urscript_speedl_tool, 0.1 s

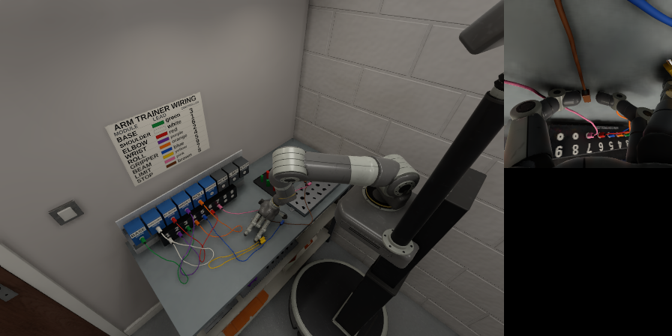R 7 1078 770, -50 86 9, -32 -9 -94, 23, tips 0 -23 156, 30 125 157, 0 23 160, -30 125 157. Base. Camera 1084, -1 67 74, 100 2 0

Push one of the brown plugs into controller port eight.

speedl(in_tool([0.000, 0.000, 0.000, 0.00, 0.00, 0.00]), a=5)
rq_move(210)
set_thumb([0.000, -0.013, 0.013])
set_index([0.000, 0.000, 0.000])
set_middle([0.000, 0.000, 0.000])
set_ring([0.000, 0.000, 0.000])
set_base([0.000, 0.000, 0.00])
